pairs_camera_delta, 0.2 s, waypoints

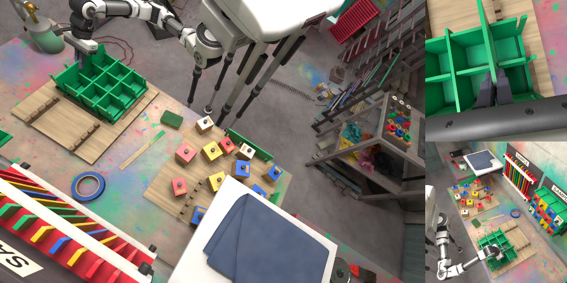R -552 -319 806, -45 69 57, -84 -55 0, 5. Base. Camera 1753, 22 -35 -91

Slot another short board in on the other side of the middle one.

position x=-2 y=+5 z=+13 rotation rx=+0.1 ry=+0.5 rz=-0.2 grip=-5 | base forward=+0 left=+0 turn_left=+0.0
